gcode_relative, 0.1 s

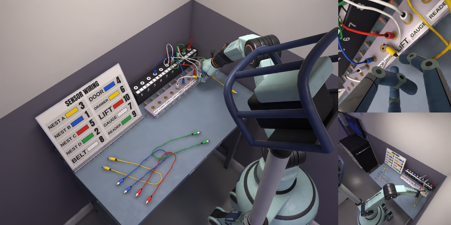R 562 -243 78, 48 11 -87, -85 -18 -49, 26, tips 0 28 102, 15 9 146, -15 8 146. Base. Camera -89 673 1240, 41 -43 -80, -72 -70 0

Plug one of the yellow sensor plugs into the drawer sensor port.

G4 P0
